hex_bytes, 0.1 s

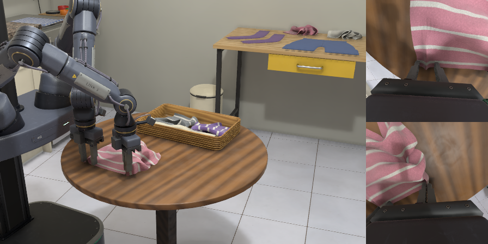R -177 699 1280, 1 100 0, 55 -1 -84, 2. L -322 717 1369, 0 100 0, 84 -1 -55, 38. Camera 731, 0 39 92, 100 0 0

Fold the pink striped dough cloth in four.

800800800800800800FFF80080880080B803803B46
